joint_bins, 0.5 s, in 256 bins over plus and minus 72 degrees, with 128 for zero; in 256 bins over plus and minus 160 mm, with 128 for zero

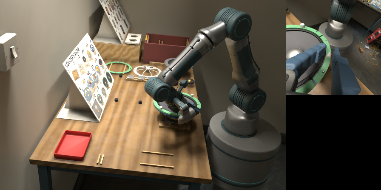R joints -55 24 108 0 103 -1, 205 246 114, -48 -67 -57, -82 57 1, 22. Torso joints 15. Base. Camera -15 1319 762, 35 -80 -49, -90 -44 8

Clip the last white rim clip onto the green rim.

128 128 128 128 128 128 51 128 128 128 128
